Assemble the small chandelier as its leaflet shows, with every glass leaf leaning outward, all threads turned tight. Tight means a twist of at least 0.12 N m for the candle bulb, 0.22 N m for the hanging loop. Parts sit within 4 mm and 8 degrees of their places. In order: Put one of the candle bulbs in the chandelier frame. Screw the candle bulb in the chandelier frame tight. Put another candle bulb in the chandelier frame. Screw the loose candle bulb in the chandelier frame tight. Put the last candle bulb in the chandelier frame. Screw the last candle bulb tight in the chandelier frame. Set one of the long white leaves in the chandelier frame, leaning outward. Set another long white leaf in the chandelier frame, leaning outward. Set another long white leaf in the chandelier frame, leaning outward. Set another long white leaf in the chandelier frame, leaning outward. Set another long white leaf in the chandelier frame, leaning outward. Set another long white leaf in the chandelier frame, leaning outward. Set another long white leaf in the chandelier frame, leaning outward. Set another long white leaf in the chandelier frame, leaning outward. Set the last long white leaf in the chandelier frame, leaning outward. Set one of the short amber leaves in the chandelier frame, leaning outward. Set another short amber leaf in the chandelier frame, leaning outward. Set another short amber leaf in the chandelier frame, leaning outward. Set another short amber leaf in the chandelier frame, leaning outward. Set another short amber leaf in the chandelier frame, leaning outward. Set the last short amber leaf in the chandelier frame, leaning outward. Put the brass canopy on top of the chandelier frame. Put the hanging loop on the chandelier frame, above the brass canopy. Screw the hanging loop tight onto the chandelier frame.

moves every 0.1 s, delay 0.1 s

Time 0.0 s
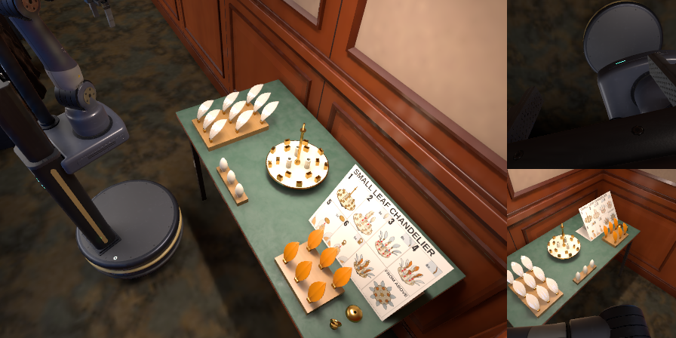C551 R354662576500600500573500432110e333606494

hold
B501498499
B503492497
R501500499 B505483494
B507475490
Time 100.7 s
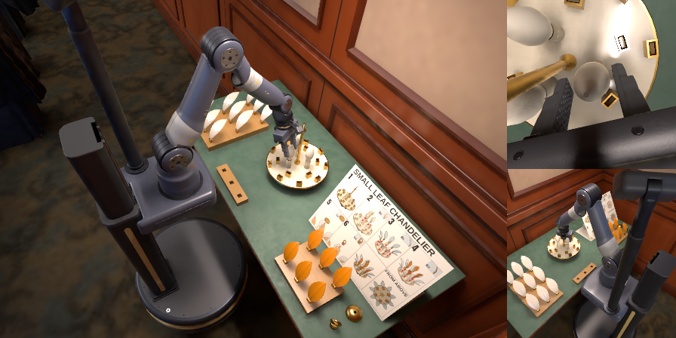C551 R543742470524596484440501420043e483621454

R500500499500500500500
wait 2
R499499499
hold
R499499499500499500500
R500500499500491500500
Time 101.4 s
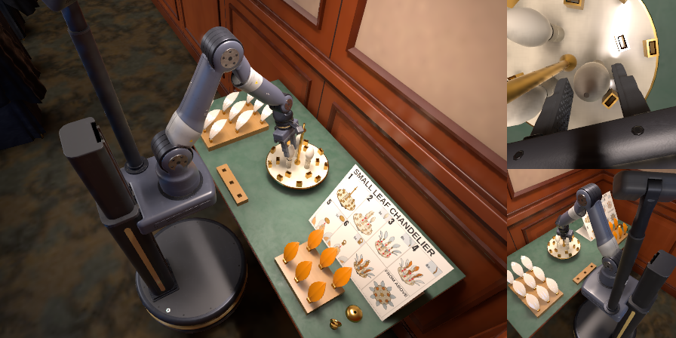C551 R543742470524596484440501420043e483621454

R500500500500481500500
R500499500500470500500
R499499500500461500500
R500499499500460500500
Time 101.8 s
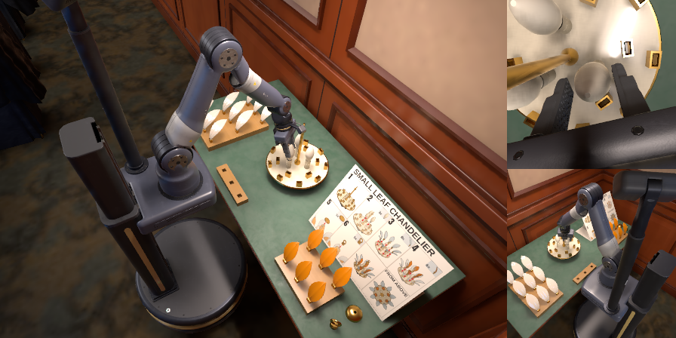C551 R543742470528596493471501404043e481619451

R500499499500461500500
R500499500500463500500
R499500500500465500500
R499500500500465500500
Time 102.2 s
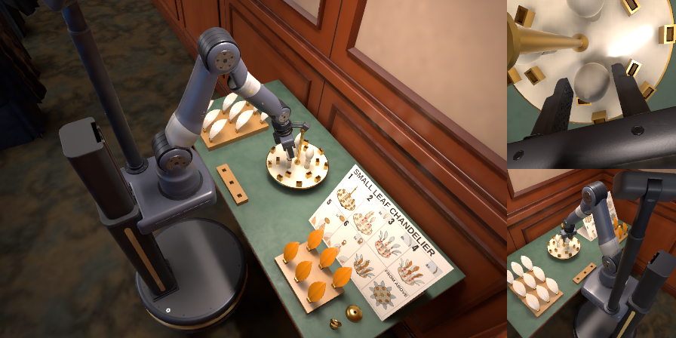C551 R543742470527596509528501404043e481618446

R500500500500463500500
R500500500500461500500
R499500500500458500500
R498499500500454500500
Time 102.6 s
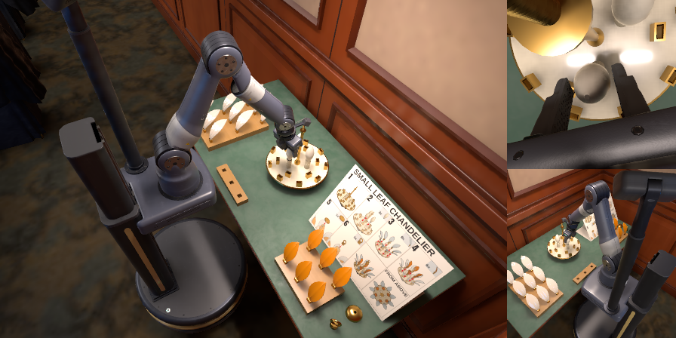C551 R543742470518596522575501434043e484619443

R499499500500452500500
R499500499500459500500
R499500499500469500478
R499500499500482500500
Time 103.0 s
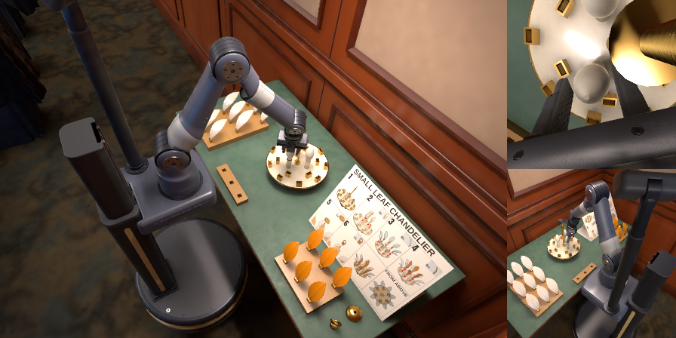C551 R543742470502596529600501492043e489622441

hold
hold
hold
R499499500500508500500
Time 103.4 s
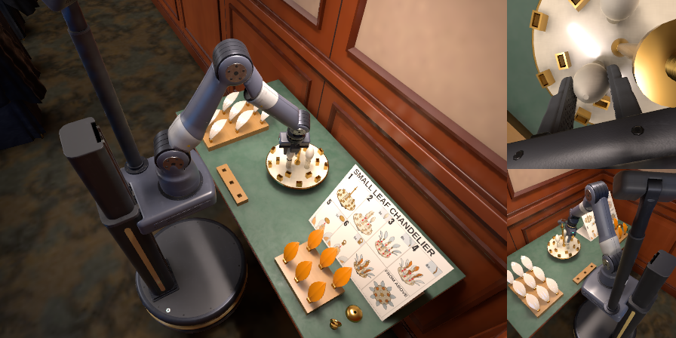C551 R543742470499596529600501503034e490622441

R499499500500519500500
R500500500500532500500
R500500500500542500500
R500499499500545500500
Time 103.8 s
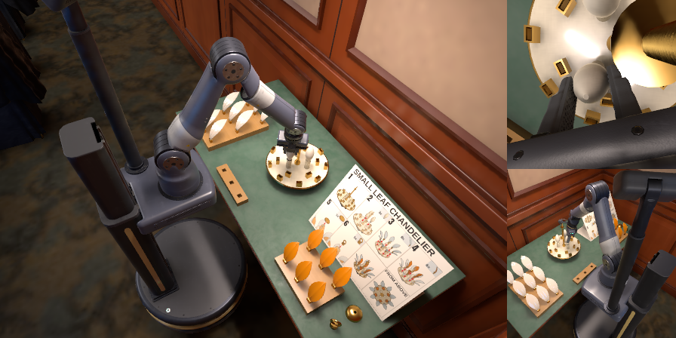C551 R543742470509596527594501467034e486620442

R500499499500543500500
R500499499500541500500
R499499500501538500500
R499499500501536500500
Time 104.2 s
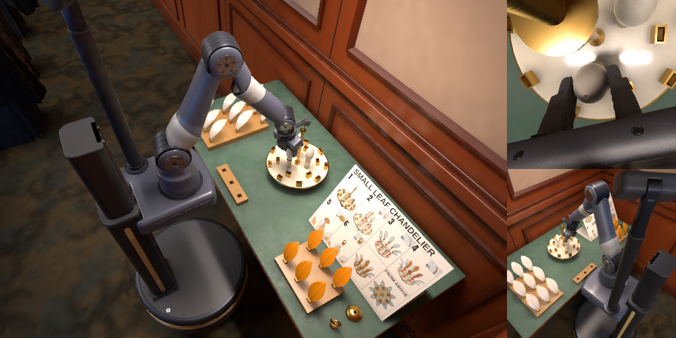C551 R543742470523596516555500417034e482618445

R499499500501534500500
R499499500501535500500
R499499500501537500500
R499500500501540500500
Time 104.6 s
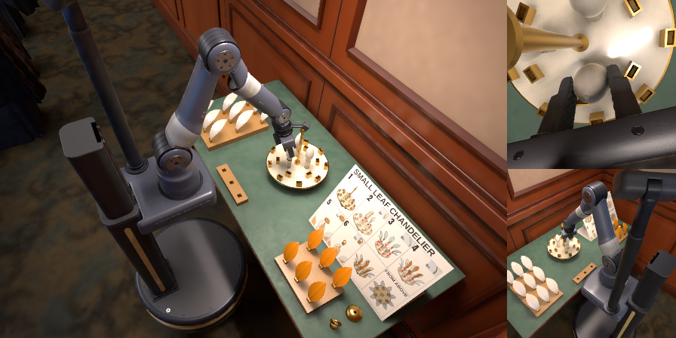C551 R543743470529596502505500400034e481618449

R499500500501542500500
R499499500501538500500
R499499500501530500510
R499499500501519500509
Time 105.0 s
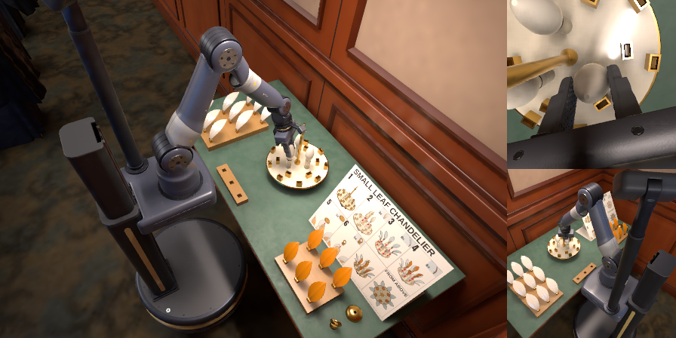C551 R543743470526596486450500413034e482620453

hold
hold
hold
R500500499500493500500
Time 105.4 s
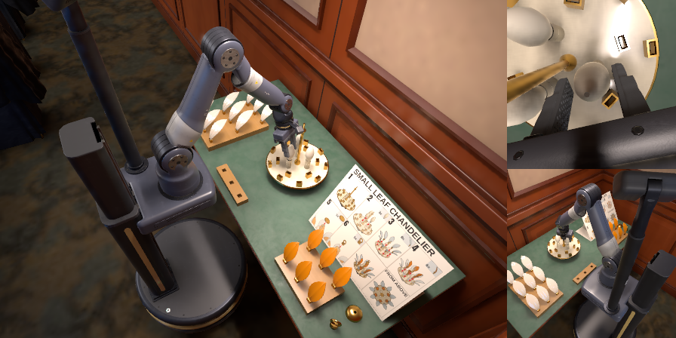C551 R543742470524596484440501420043e483621454

R500500499500482500500
R500499500500471500500
R499499500500462500500
R499499500500459500500
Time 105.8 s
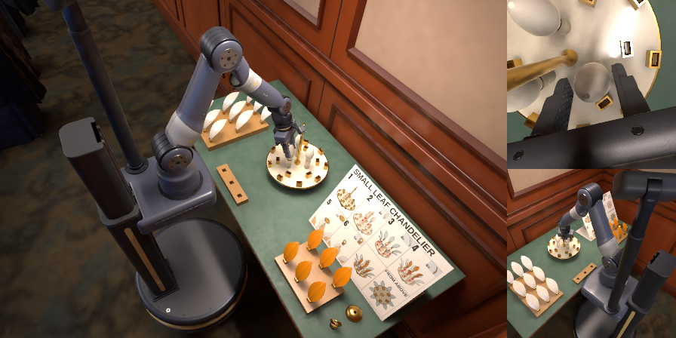C551 R543743470528596492469501405043e481619451

R499500500500460500500
R500500500500463500500
R500499499500465500500
R500499499500465500500
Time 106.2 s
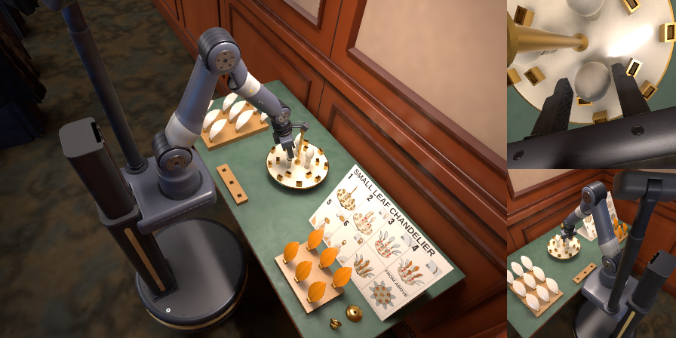C551 R543743470528596508527501404043e481618446

R500500500500464500500
R499500500500461500500
R499499500500457500500
R499499500500454500500
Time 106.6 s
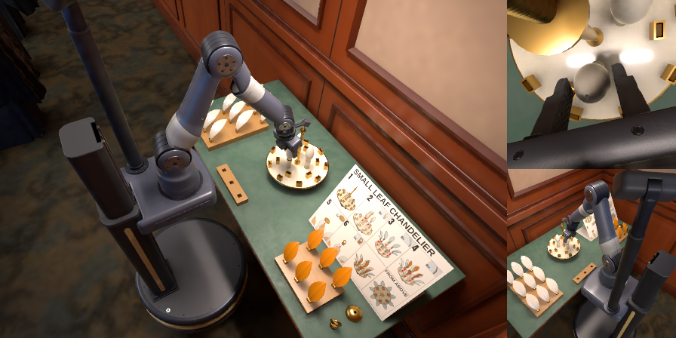C551 R543743470519596522574501433043e484619443

R499500500500452500500
R499500500500458500500
R499500500500468500478
R499500499500481500500
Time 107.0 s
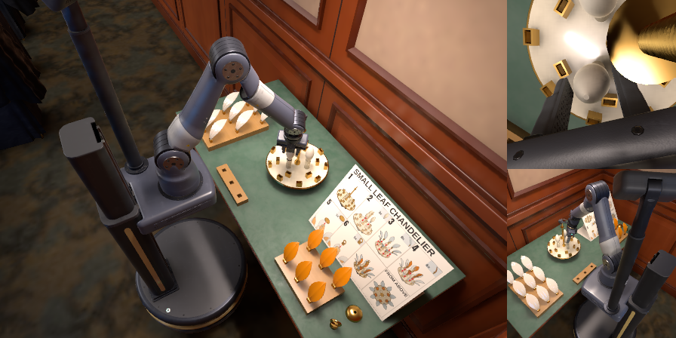C551 R543742470502596529600501491043e489622441

hold
R499499499500499500500
hold
hold
R499499499500509500500
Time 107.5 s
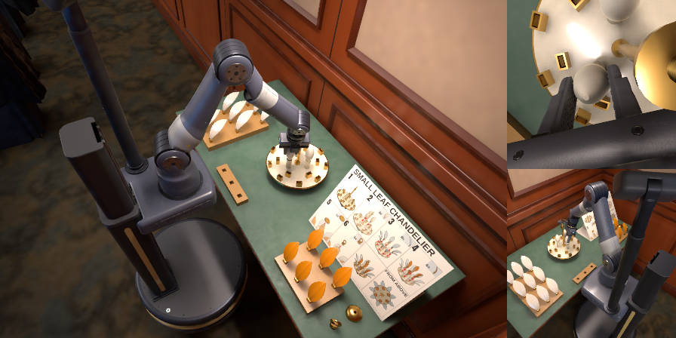C551 R543743470499596529600501503034e490622441

R499499499500519500500
R500499499500529500500
R500499499500537500500
R500500499500541500500
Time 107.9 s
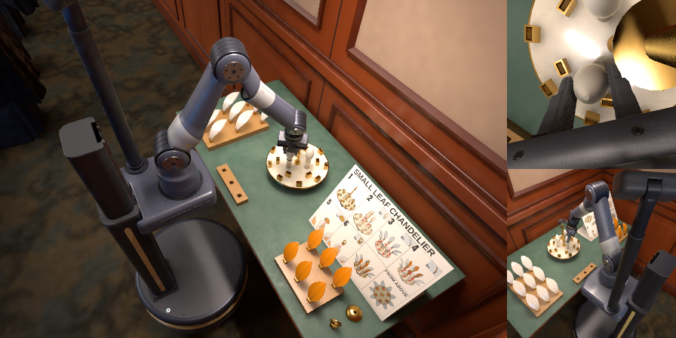C551 R543743470508596528595501469034e487620442

R499499499500541500500
R499499499500539500500
R499499499500536500500
R499499499500533500500
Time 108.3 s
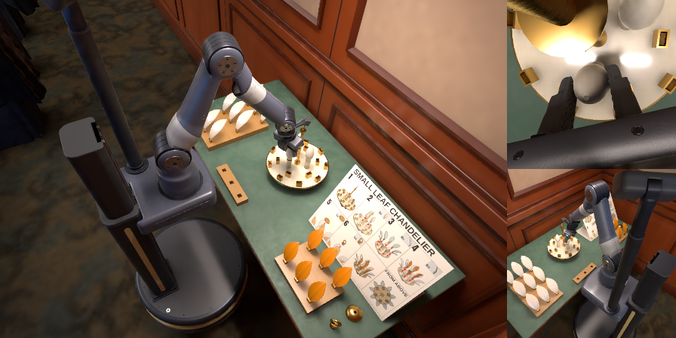C551 R543743470522596518561501421034e483618444

R499499499500531500500
R499499499501530500500
R499499500501530500500
R499499500501533500500
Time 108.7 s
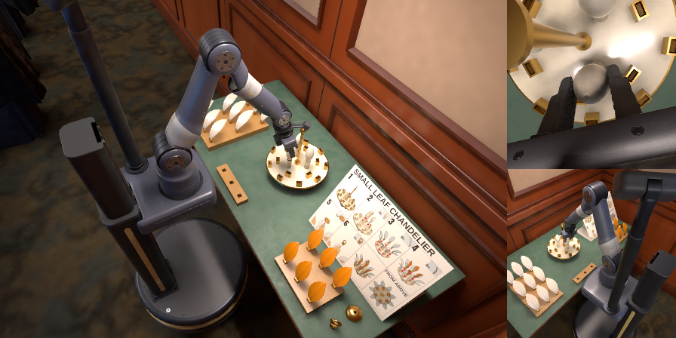C551 R543743470528596506518501402034e481618448

R499499500501535500500
R499500500501537500500
R498499500501537500500
R498499500501531500500
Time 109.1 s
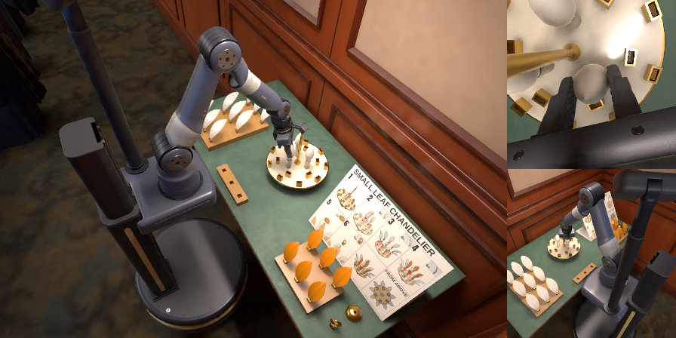C551 R543743470528596490465501406034e482620452

R499499500501523500510
R499499500501513500508
hold
R499500500
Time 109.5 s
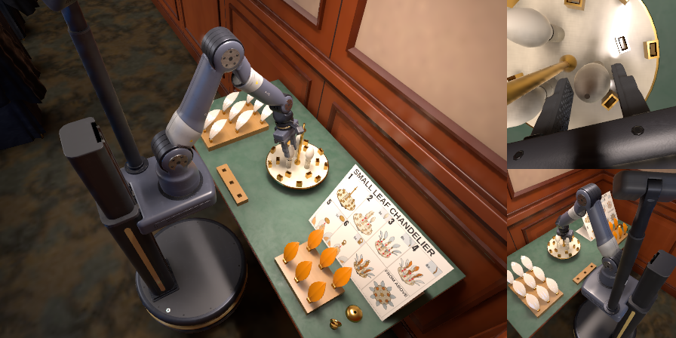C551 R543743470524596484440501420042e483621454

R499500500500498500500
R500500499500489500500
R500499499500479500500
R500499500500468500500
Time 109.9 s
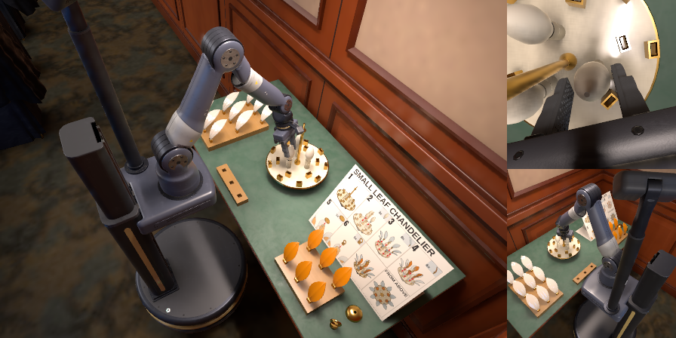C551 R543743470525596486449501414042e482620453

R499499500500460500500
R500499499500459500500
R500500500500461500500
R499500500500464500500
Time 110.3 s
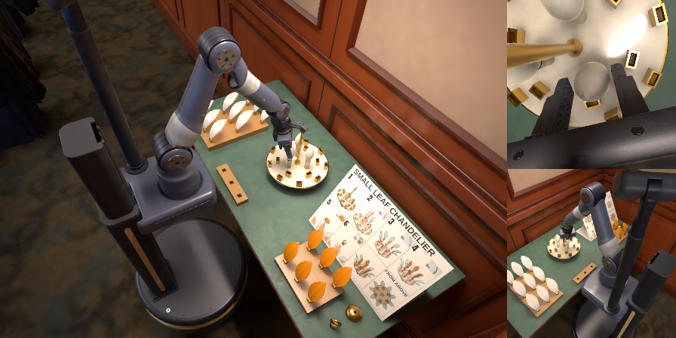C551 R543743470529596502504501400042e481618448

R499499500500465500500
R500499500500465500500
R500500500500464500500
R499500499500461500500
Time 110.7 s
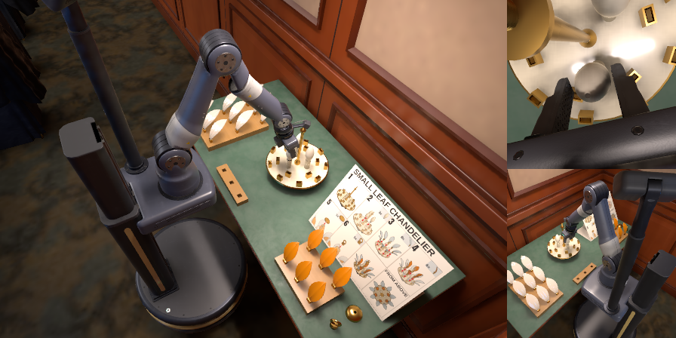C551 R543743470524596516554501416042e483618444

R499499499500458500500
R499499500500454500500
R499500500500452500500
R499500500500460500500
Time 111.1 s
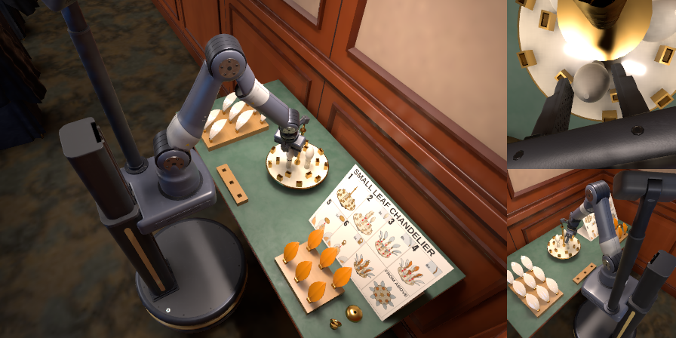C551 R543743470509596527594501466042e488621441

R499500500500470500478
R499500499500484500500
R500500499500495500500
hold
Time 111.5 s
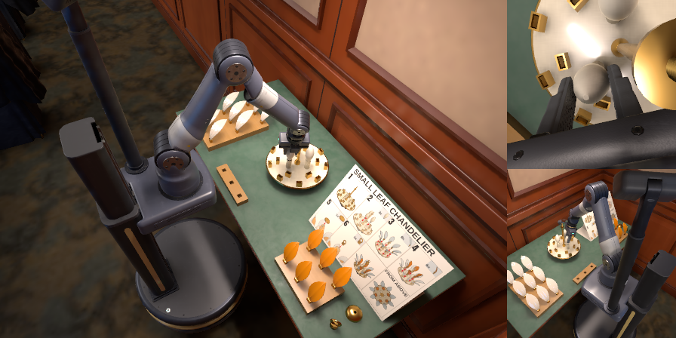C551 R543743470499596529600501502034e490623441

R499500499500501500500
R499500499500508500500
R499500499500517500500
R500500499500528500500
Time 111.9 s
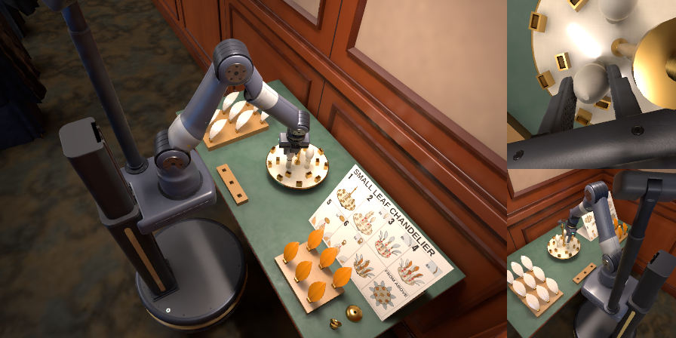C551 R543743470501596529600501494034e489622441

R500500499500537500500
R500500499500541500500
R499500499500541500500
R499500499500539500500
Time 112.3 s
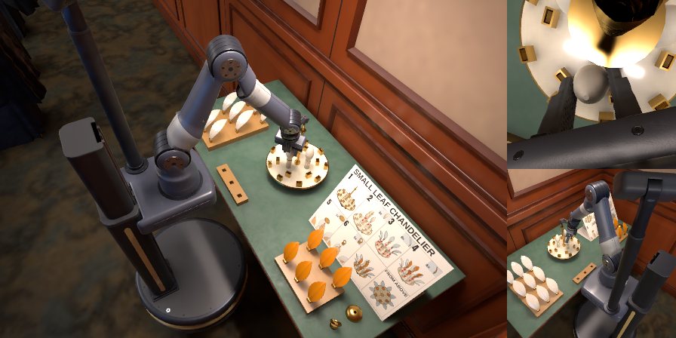C551 R543743470516596524582501443034e485619443

R499500499500536500500
R499500499500533500500
R499500499500531500500
R499500499500530500500
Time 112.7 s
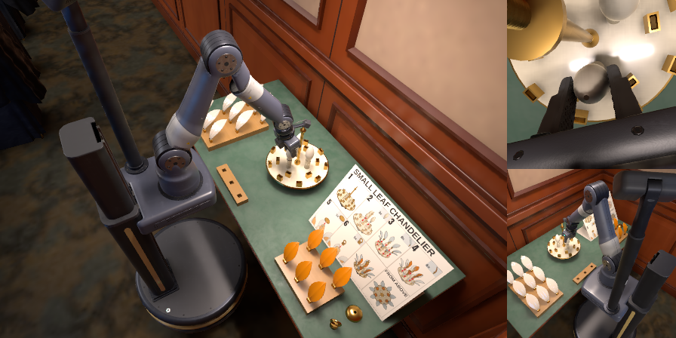C551 R543743470526596512541501409034e482618446

R499500500501531500500
R499500500501532500500
R499500500501534500500
R499500500501537500500
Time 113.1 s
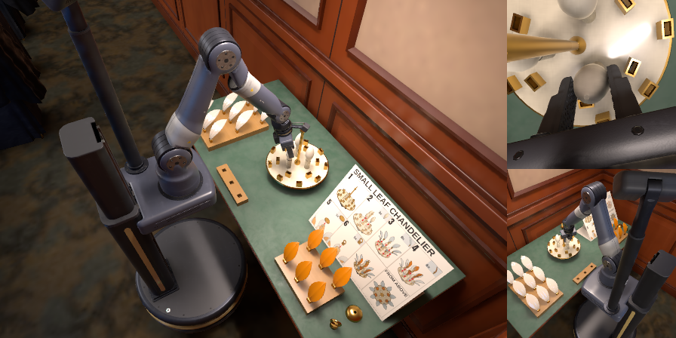C551 R543743470529596499495501400034e481619450

R499500500501538500500
R499500500501532500500
R499500500501524500510
R499500500501514500508
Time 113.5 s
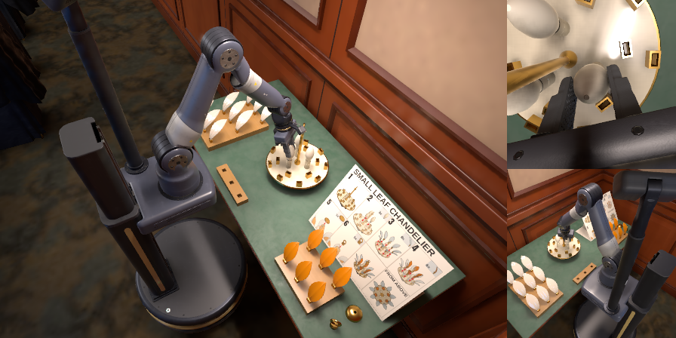C551 R543743469525596485447501415034e483621454

hold
R499499500
hold
hold
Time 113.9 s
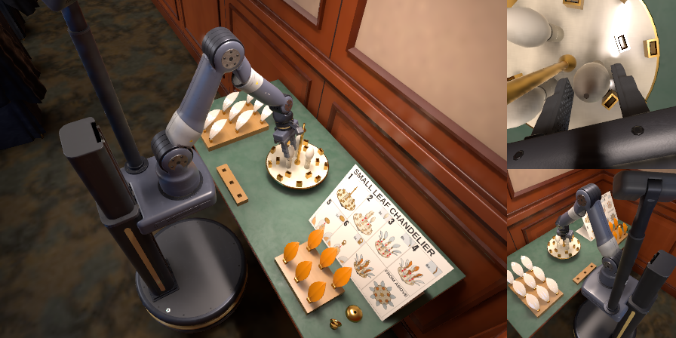C551 R543743470524596484440501420042e483621454

hold
R500500499500490500500
R500500499500478500500
R500499500500467500500
